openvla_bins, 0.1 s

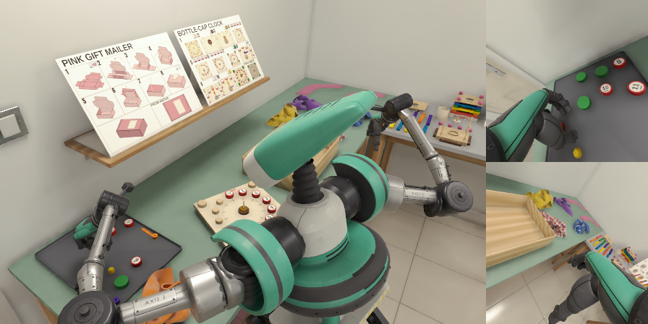R 498 -83 1259, -3 84 54, 11 -54 84, 96, tips 15 -12 123, 21 106 124, 4 106 125, -13 107 122, -28 104 102. L -431 251 986, 1 84 54, 98 11 -19, 37, tips 15 -21 124, 24 -73 125, 6 -73 125, -10 -40 66, -21 -39 60. Base. Camera 824, 1 -84 -55

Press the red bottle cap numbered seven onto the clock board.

128 128 128 128 128 128 255 128 128 128 128 128 128 128 128 128 128 128 128 128 128 128 119 138 119 127 120 124 98 128 128 128 128 128 128 128 128 128 128 128 128 128 128 128 128 128 128
